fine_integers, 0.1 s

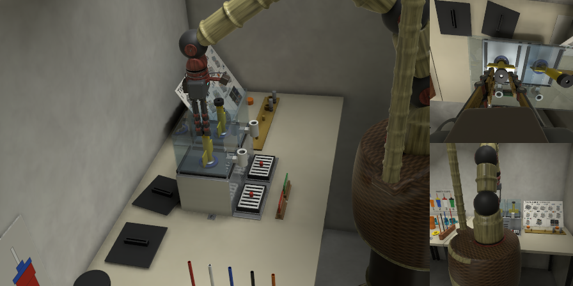R 478 455 299, 0 0 -100, 73 -69 0, 34. Base. Camera -666 1104 1164, 70 -42 -58, -57 -82 -10
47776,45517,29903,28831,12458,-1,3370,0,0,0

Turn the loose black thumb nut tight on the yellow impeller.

47901,45604,29891,31024,4991,29,2689,13,14,0
